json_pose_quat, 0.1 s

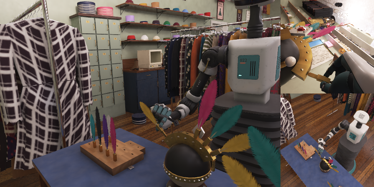R 484 -205 215, 89 30 -33, 7 64 77, 1, tips 15 36 124, 16 59 125, 7 44 64, -10 42 57, -22 41 52. Base. Camera 1055 232 506, -72 -67 -21, -67 74 -5
{"arm": {"position": [0.484, -0.205, 0.215], "rotation": [0.465, 0.251, 0.776, 0.344], "gripper": 0.001, "thumb": [0.015, 0.036, 0.124], "index": [0.016, 0.059, 0.125], "middle": [0.007, 0.044, 0.064], "ring": [-0.010, 0.042, 0.057], "little": [-0.022, 0.041, 0.052]}, "base": [0.000, 0.000, 0.000]}

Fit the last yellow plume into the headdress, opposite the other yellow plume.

{"arm": {"position": [0.484, -0.202, 0.213], "gripper": 0.000, "thumb": [0.016, 0.042, 0.123], "index": [0.017, 0.053, 0.123], "ring": [-0.011, 0.042, 0.057], "little": [-0.021, 0.040, 0.053]}}
